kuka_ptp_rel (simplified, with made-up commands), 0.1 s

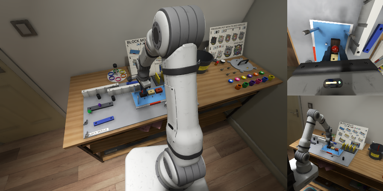R joints -11 27 114 0 38 -102, 529 92 76, 2 0 -100, 92 39 2, 24. Torso joints 452. Base. Camera -1 142 678, 63 -6 -77, -10 -99 0

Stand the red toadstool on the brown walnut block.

PTP_REL {A1 0.01, A2 0.27, A3 0.03, A4 0.00, A5 -0.28, A6 -0.02}
GRIP(17.1)
